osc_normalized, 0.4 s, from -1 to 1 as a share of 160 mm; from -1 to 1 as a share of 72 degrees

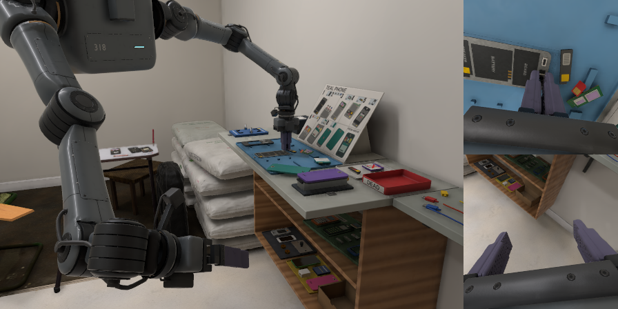R 592 -242 60, 14 84 -52, 92 8 37, 94. L 314 598 33, 0 0 -100, 64 77 0, 8. Base. Camera 918 -653 412, -55 78 -28, 82 57 -3

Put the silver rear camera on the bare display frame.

[0.000, 0.000, 0.000, 0.000, 0.000, 0.000, -1.00, 0.004, -0.001, -0.016, 0.000, 0.000, 0.000, 0.88, 0.000, 0.000, 0.000]
